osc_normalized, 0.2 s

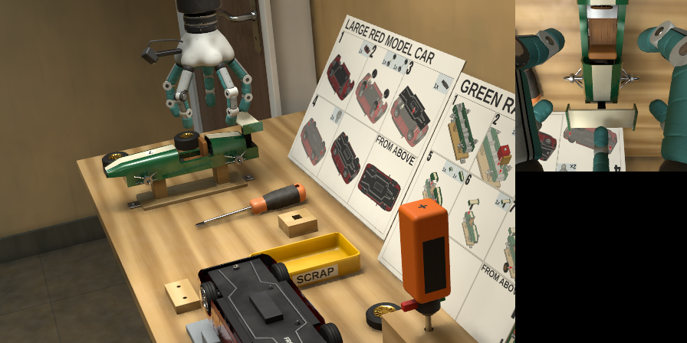R 569 218 152, -4 0 -100, 80 60 -3, 111, tips 0 -64 147, 60 -20 147, 37 51 147, -37 51 147, -61 -20 147. Base. Camera 218 -1226 628, 26 89 -38, 94 -32 -11

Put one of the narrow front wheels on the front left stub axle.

[0.004, -0.075, 0.072, -0.057, 0.002, 0.042, -0.17, 0.000, 0.062, 0.000, -0.082, 0.025, -0.006, -0.044, -0.063, -0.006, 0.050, -0.075, -0.008, 0.075, 0.025, -0.006, 0.000, 0.000, 0.000]
